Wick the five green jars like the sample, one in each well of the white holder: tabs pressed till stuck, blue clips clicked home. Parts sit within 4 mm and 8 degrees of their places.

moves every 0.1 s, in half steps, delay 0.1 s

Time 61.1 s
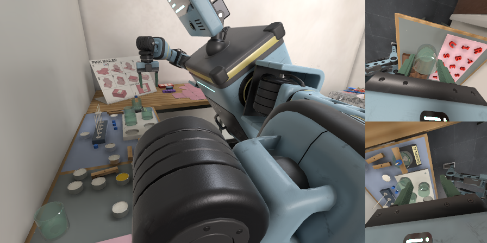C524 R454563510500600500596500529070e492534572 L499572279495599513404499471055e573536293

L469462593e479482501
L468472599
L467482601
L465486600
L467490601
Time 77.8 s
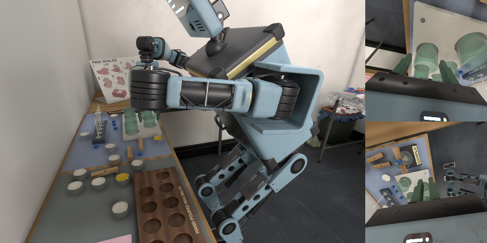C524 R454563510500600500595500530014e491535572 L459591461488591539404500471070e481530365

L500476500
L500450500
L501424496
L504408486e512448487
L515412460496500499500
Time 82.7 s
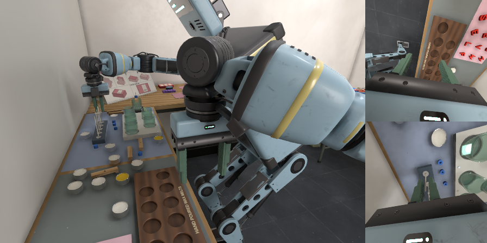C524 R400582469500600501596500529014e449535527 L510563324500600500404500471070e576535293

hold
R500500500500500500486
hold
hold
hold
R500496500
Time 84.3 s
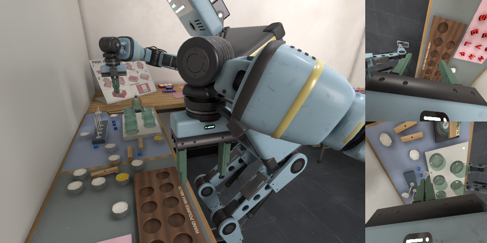C524 R423563485500600500596500529002e463530550 L510563324500600500404500471070e576535293

R534526521
R513524507
R502514501
hold
hold
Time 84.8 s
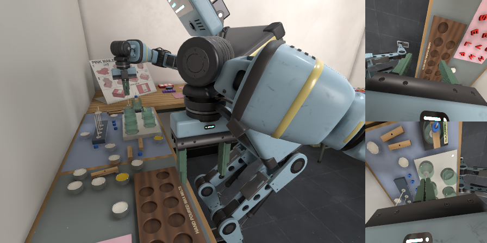C524 R429568489500600500596500529002e466531554 L510563324500600500404500471070e576535293

hold
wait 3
R500508500
R499516502
R499528502
R499536502
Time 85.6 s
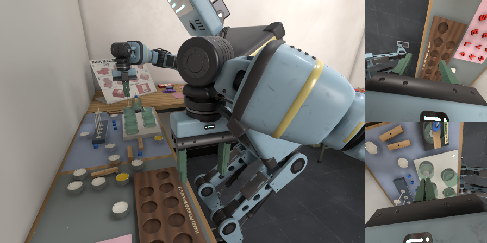C524 R429572489500600500596500529002e467533554 L510563324500600500404500471070e576535293

R500546500
R500552500
R500546500
R500534500
R500522500
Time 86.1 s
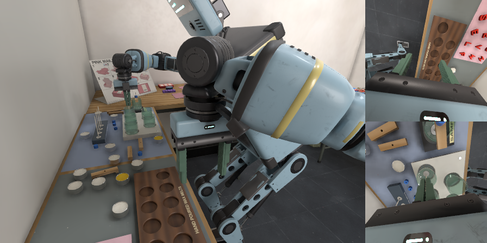C524 R429583489500600500596500529002e467537555 L510563324500600500404500471070e576535293

R500514500
R500508500
R500506500
hold
R500504500
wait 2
R500500500
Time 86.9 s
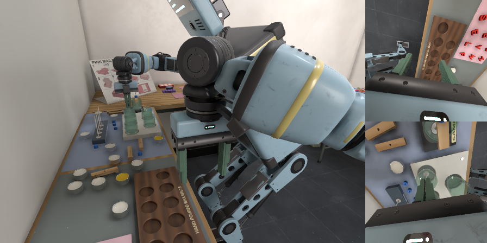C524 R429584489500600500596500529002e467537555 L510563324500600500404500471070e576535293

hold
hold
hold
R500500500500500500512
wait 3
R500492500
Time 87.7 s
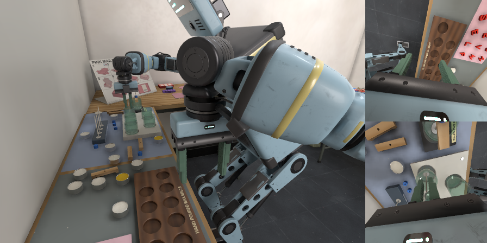C524 R429584489500600500596500529014e467537555 L510563324500600500404500471070e576535293

R500472500
R501446498
R501420498
R489412489
R467426462
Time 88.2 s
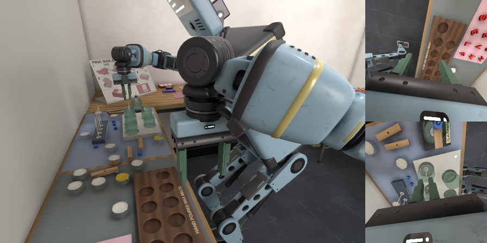C524 R427566487500600500596500529014e465533553 L510563324500600500404499471070e576535293

R446450438e448470430
R434472422e445474419
R432490420e450484416
R430504420
R435516425
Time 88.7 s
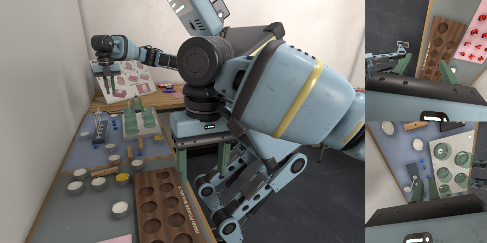C524 R410562466501600500596499529014e451527531 L510563324500600500404500471070e576535293

R446530438499502502500
R460538456
R478536480
R493526494
hold
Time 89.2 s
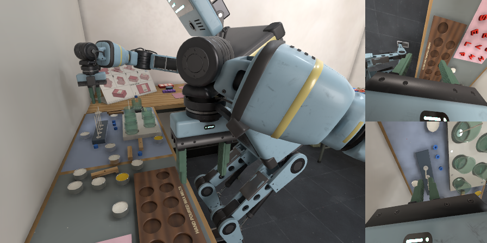C524 R403569459501600500596500528014e447530520 L510563324500600500404500471070e576535293

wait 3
R500500500
hold
hold
R500508500
R500520500500498500500
R501536502
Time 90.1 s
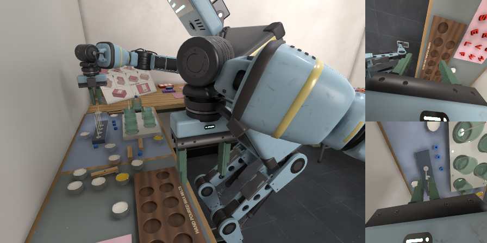C524 R403570458500600500596500528014e447531520 L510563324500600500404500471070e576535293

R501544502
R500544500
R500536500
R500526500
R500516500
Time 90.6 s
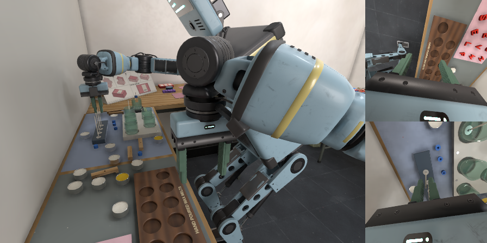C524 R403581459500600500596500529014e447536521 L510563324500600500404500471070e576535293

hold
hold
hold
R500500500500500500486
hold
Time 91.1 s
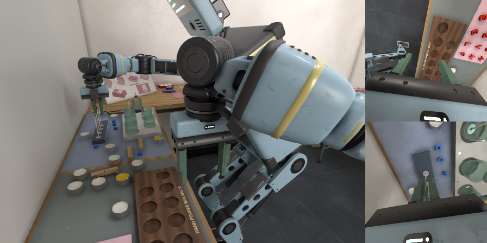C524 R403582459500600500596500529004e447536521 L510563324500600500404500471070e576535293

hold
hold
R502488501
R504468501
R516448508
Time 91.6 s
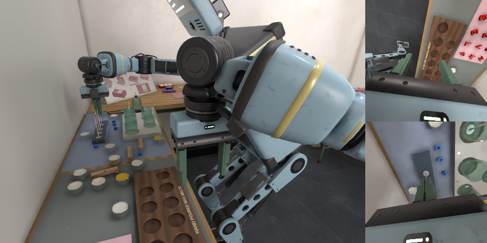C524 R403579459500600500596500529002e447535522 L510563324500600500404500471070e576535293

R537438518e513464528
R557438527e520468542 Le500500500
R571446535
R580462540
R584466541
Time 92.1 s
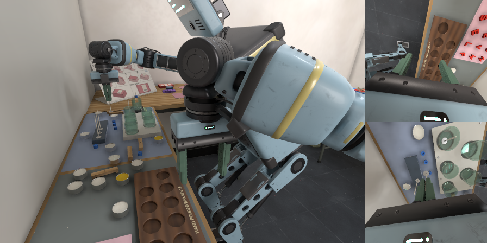C524 R421564468499600500596501529002e453529534 L510563324500600500404500471070e576535293

R588476542
R590484544
R590492544e541498556
R590500544e543500555
R581512538e542504551
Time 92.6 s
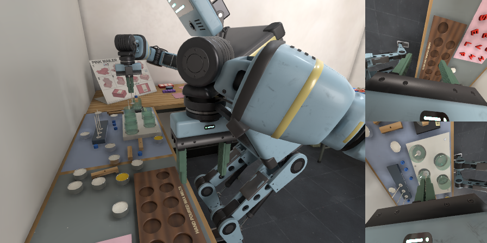C524 R443561478499600500596501529002e463529549 L510563324500600500404500471070e576535293

R566524532
R544530522
R522528510
R506520502
hold
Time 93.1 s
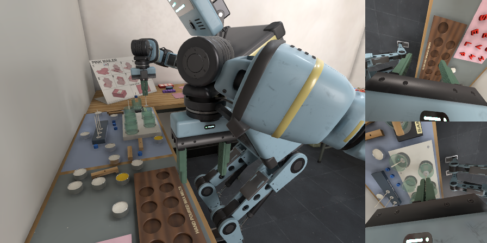C524 R453567483500600500596500529002e469531556 L510563324500600500404500471070e576535293

R500502500502500501500
hold
hold
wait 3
R501506498
R501516498
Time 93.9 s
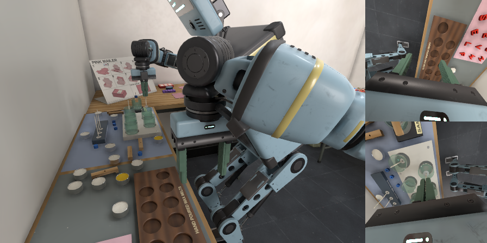C524 R453568483500600501596500529002e469531556 L510563324500600500404500471070e576535293

R500528500
R498536499
R500546500
R500552500
R500546500
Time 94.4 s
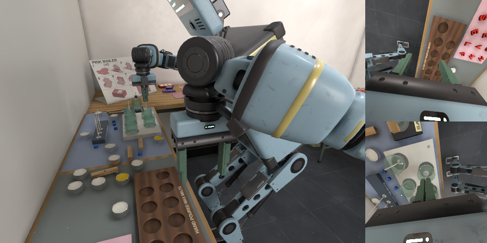C524 R453577483500600501596500529002e469536557 L510563324500600500404500471070e576535293

R500534500
R500522500
R500514500
R500508500
R500506500
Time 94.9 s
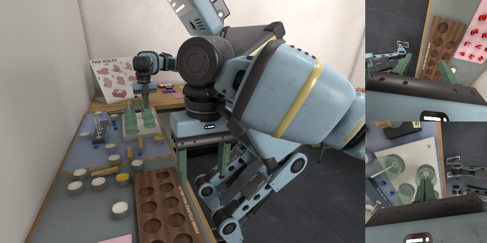C524 R453584483500600501596500529002e470538557 L510563324500600500404500471070e576535293

R500504500
hold
R500502500
hold
hold
R500502500500500500512
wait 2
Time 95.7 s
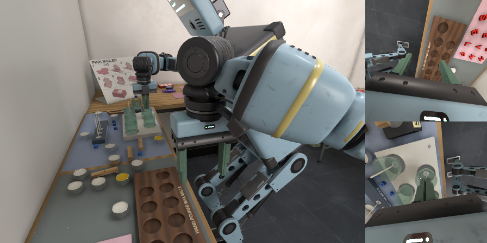C524 R453585483500600500596500529014e470538558 L510563324500600500404500471070e576535293

hold
R500488500
R500466500
R500442500e497474497
R500420500e493468494
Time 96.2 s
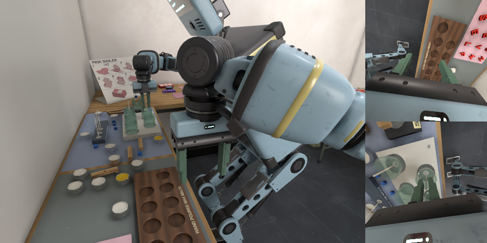C524 R453578483500600500596500529014e470535557 L510563324500600500404500471070e576535293

R487416488e483466479
R460428471
R437450456
R426470445
R420484442
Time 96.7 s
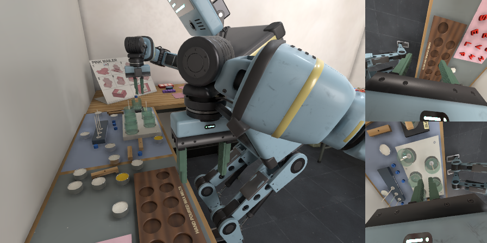C524 R443562476500600500596500529014e460528546 L510563324500600500404500471070e576535293

R418492441500502500500e456488431
R418498443e464488435
R418502441
R418510441
R418516441
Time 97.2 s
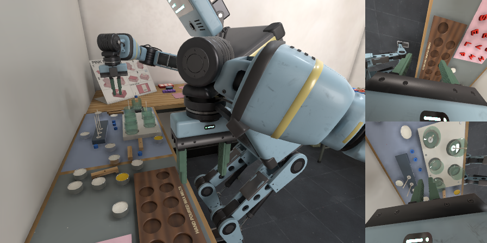C524 R422560460501600501596499528014e450526526 L510563324500600500404500471070e576535293

R425524447
R441532457
R460536473
R480534489
R495520497
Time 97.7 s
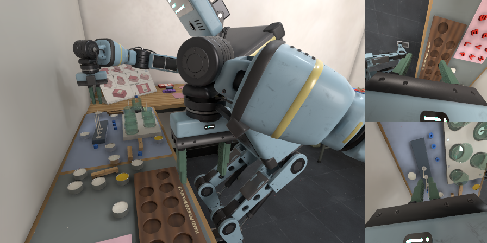C524 R406567449501600501596499528014e445529513 L510563323500600500404500471070e576535293

R498510499
hold
hold
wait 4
R501508502
R501518502498498499500
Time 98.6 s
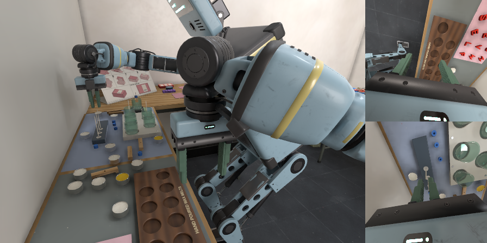C524 R406569449500600500596500528014e445530513 L510563324500600500404500471070e576535293

R501534502
R500544500
R500546500
R500538500
R500526500
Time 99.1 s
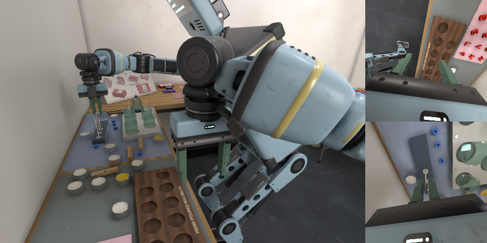C524 R406579449500600500596500529014e445535515 L510563324500600500404500471070e576535293

R500516500
hold
hold
hold
R500500500500500500486
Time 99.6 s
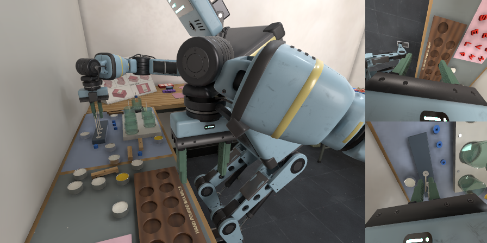C524 R406582449500600499596500529014e445536515 L510563324500600500404500471070e576535293

hold
hold
hold
R502488501
R505468503e503478505
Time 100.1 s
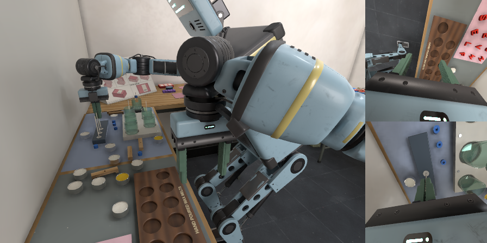C524 R406581449500600500596500529002e445536515 L510563324500600500404500471070e576535293

R518452511
R539444523
R558446532
R570452539
R578462541
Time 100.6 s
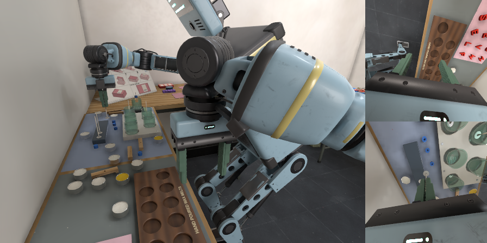C524 R418568456500600499596501529002e449530525 L510563324500600500404500471070e576535293

R580470542
R576484541
R565502536e525498546
R545516524
R522520512
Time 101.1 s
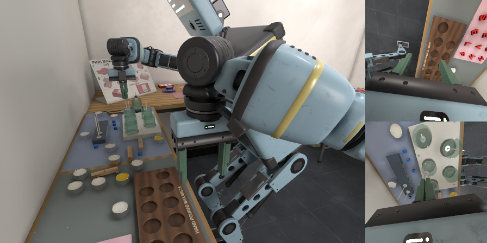C524 R436565465500600499596501529002e455529538 L510563324500600500404499471070e576535293

R507518504
R500510500502502501500
hold
R501500498500500500500
hold
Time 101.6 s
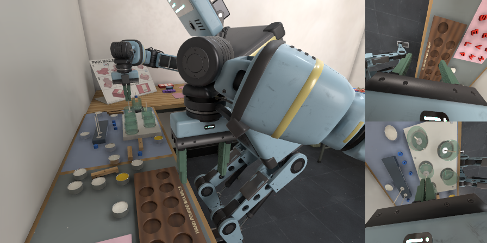C524 R436568466500600500596500528002e455530539 L510563324500600500404500471070e576535293

R500500500
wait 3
R498506499
R498514499
R498526499
R500536500
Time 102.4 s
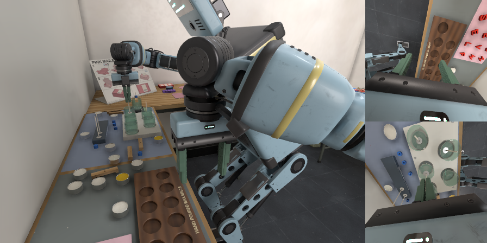C524 R436572466500600500596500528002e455531539 L510563324500600500404500471070e576535293

R500546500
R500550500
R500546500
R500534500
R500522500
